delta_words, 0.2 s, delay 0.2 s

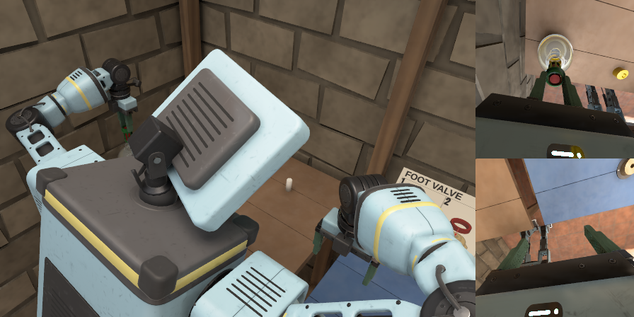R 239 662 477, 0 100 0, 76 0 -65, 110. L -383 714 1083, -1 100 -1, 75 0 -66, 31. Base. Camera 969, 1 62 79, 100 -2 0

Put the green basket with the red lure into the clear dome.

R right 0 L right 1 down 35 away 1 close 31 B500500500
